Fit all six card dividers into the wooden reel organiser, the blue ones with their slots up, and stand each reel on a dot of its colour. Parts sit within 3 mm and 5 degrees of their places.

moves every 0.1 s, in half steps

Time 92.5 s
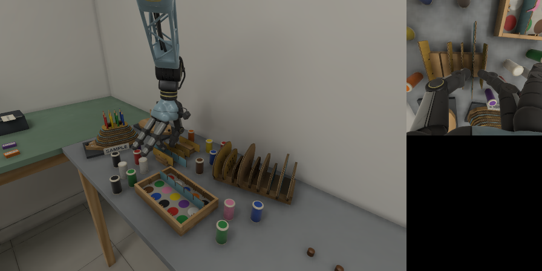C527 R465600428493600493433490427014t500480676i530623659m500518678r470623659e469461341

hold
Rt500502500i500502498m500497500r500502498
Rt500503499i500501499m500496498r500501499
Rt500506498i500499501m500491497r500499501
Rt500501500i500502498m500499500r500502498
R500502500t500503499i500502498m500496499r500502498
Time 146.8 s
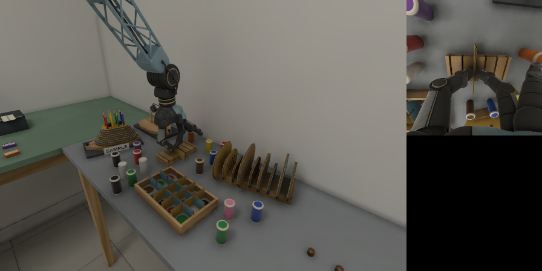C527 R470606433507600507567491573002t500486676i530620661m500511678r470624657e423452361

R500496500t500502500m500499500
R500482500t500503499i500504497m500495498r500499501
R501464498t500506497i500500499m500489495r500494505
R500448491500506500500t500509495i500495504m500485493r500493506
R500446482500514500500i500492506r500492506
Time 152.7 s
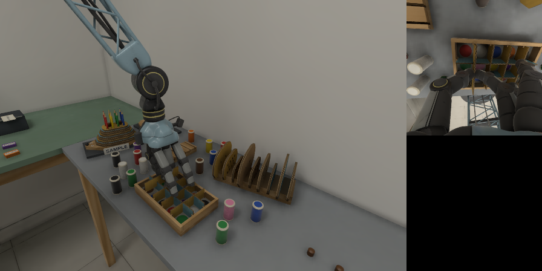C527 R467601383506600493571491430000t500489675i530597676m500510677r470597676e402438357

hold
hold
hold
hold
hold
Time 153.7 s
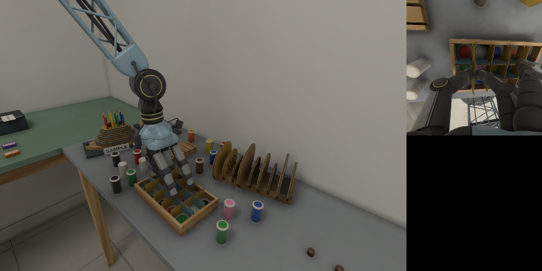C527 R467603383508599493570489430000t500489675i530597676m500510677r470597676e401440358

R501516498
R501514498
hold
R503504499
hold
hold
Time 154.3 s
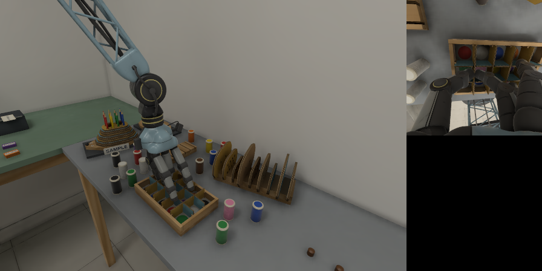C527 R467605383508599493570489430000t500489675i530597676m500510677r470597676e402442359

Rt500504498m500493497
Rt500499500m500499500
Rm500501500
hold
Rt500499500m500501500
Rm500501500
Rt500495500i500502499m500505500r500502499
Rt500493500i500514492m500506500r500514492
Rt500493500i500520487r500517490
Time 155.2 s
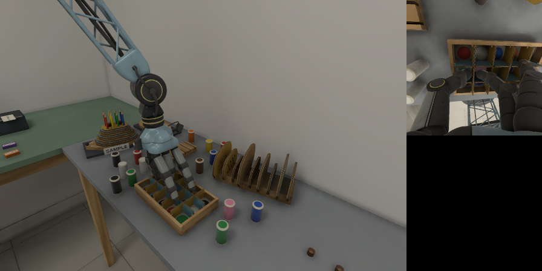C527 R468606383508599493570489430010t500482676i530605672m500515677r470604672e402442359

Rt500497500i500519487r500516490
R498492499i500513490r500513490
R498482499i500509493r500511491
R500470500i500506495r500508493
R500462500r500505496
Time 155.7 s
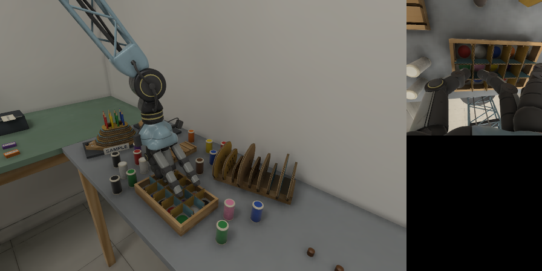C527 R467602383508599493570489430014t500480676i530624658m500517678r470622659e401440358

R500466500r500503498
Ri500502498
R500496500
Rr500501499
hold
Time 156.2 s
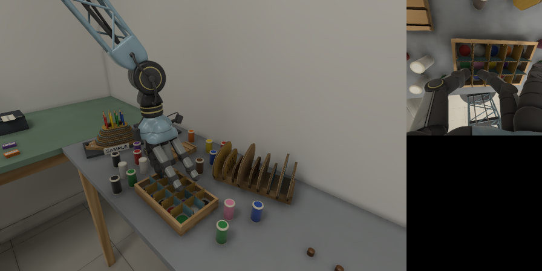C527 R467598383508599493570489430014t500480676i530622659m500517678r470623658e399437356

R500498500500498500500t500498500m500503500
R494492508498488504500t500495500m500507500
R484484519496476507500t500491500m500510500
R471484535496470509500t500489500m500511500
R461488547495468511500t500489500m500511501
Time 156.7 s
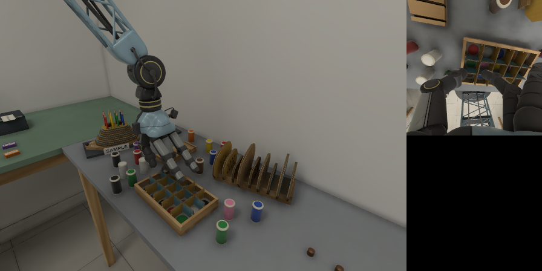C527 R464596387506600492580491440030t500472676i530622659m500526678r470623658e399436355

R448496559493470510500t500492500e475516514
R445498566494470508500
R443500565494470508500
R448502559494470508500
R460504549494472508500
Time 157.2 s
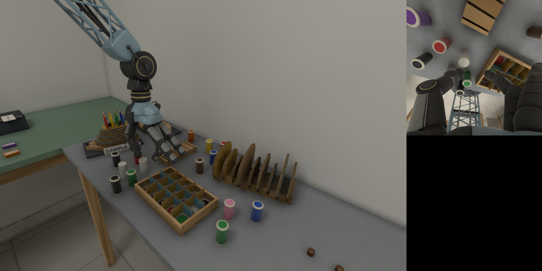C527 R450595403501599486594495467045t500465676i530622659m500533678r470623658e393440358

R467506539494474508500
R479510525496484504500
R489512513
hold
hold
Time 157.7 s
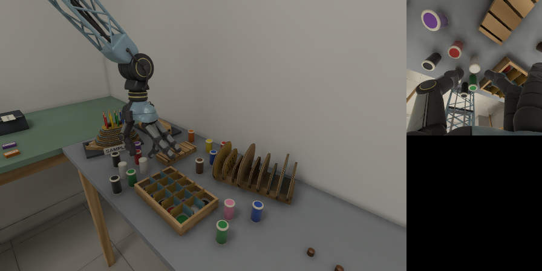C527 R446597408500599483597496476046t500465676i530622659m500533678r470623658e392444361

hold
hold
hold
R501512498t500504500m500496500
R501522494t500505500m500494500
R501530494t500505500
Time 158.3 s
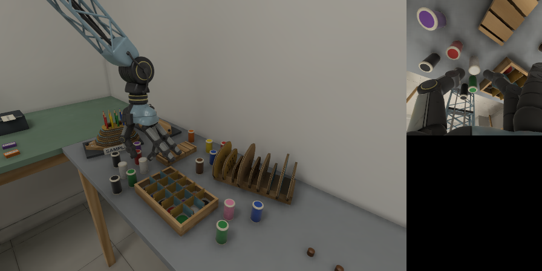C527 R446600407499599484597497476038t500468676i530622659m500529678r470623658e393445362

R502526496t500505500m500494500
R501520498t500505500m500494500
R500510500t500505500m500494500
R500504500t500505500m500494500
Rt500501500m500498499
Rt500502499i500502498m500494498r500501499
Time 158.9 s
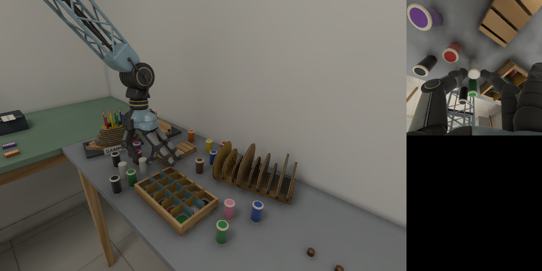C527 R446604407499599484597497476027t500473676i530622659m500523679r470623658e394448363

Rt500505498i500498501m500490496r500497502
Rt500508498i500494505m500487496r500493506
Ri500492506m500488496r500491507
Ri500494505r500493505
R500498500i500496503r500494504
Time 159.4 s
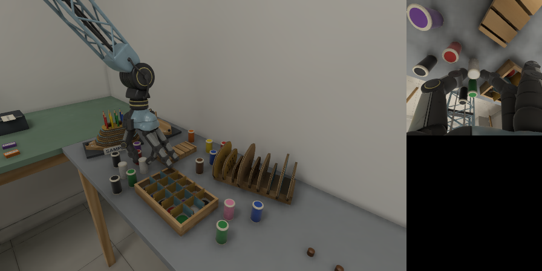C527 R446604407499599484597497476025t500474676i530611668m500522678r470613667e394448363

R500488500i500498501r500493504
R501474498t500508497i500498501r500493505
R504454496500506500500r500493504
R509440491500510500500i500496502
R521428479500516500500i500495503r500499500
